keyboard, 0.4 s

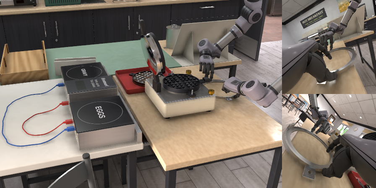R 363 716 1598, -10 88 -47, -1 -47 -88, 34, tips 11 12 124, 23 77 126, 5 44 74, -11 40 66, -27 37 60. L 451 718 1447, -1 82 57, 51 49 -71, 28, tips 17 -16 124, 23 -74 125, 5 -44 74, -11 -40 66, -27 -38 60. Base. Camera 747, 0 45 89, 100 0 0

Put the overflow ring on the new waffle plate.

R> a1 r32 w1 x12 thumb 3 4 0 L> d1 r32 x11 thumb -2 -2 0
